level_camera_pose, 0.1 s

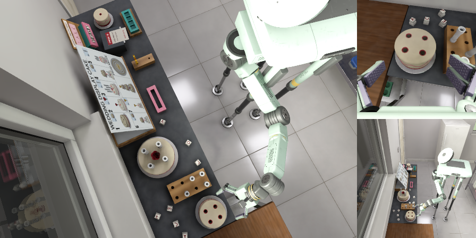R 214 1168 -141, -59 71 -40, -57 -1 82, 120. Base. Camera 1287, 0 98 21, 100 0 0
R553792215441571460443499582120 B500500500

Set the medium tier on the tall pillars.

R552795213442571460443500582120
